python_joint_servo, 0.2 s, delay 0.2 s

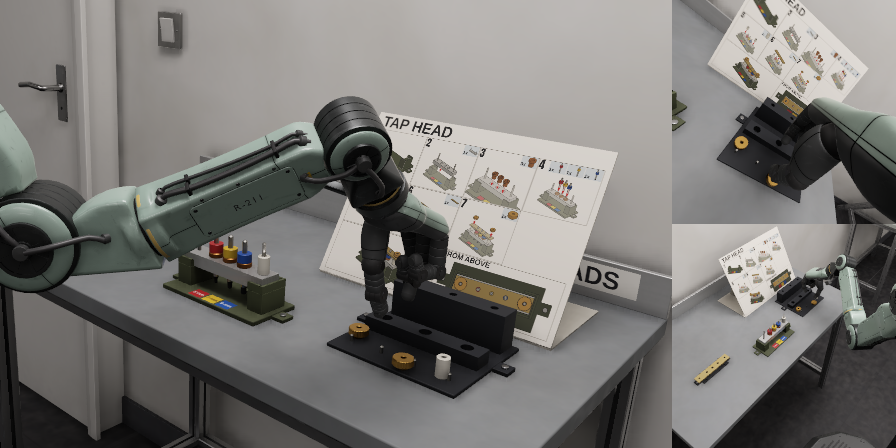R joints 40 25 91 27 -85 -38, 623 -305 93, 6 1 -100, 100 7 6, 24, tips 19 26 148, 20 86 150, 8 52 89, -13 48 80. Torso joints 676. Camera -70 -858 453, 69 66 -29, 71 -71 6
arm.servo_j([0.689, 0.435, 1.593, 0.475, -1.488, -0.668])
arm.gripper.move(0.024)
arm.move_thumb(0.019, 0.026, 0.148)
arm.move_index(0.020, 0.086, 0.150)
arm.move_middle(0.008, 0.052, 0.089)
arm.move_ring(-0.013, 0.048, 0.080)
torso.move(0.676)

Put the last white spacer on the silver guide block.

arm.servo_j([0.773, 0.555, 1.344, 0.539, -1.419, -0.835])
arm.move_middle(0.008, 0.052, 0.090)
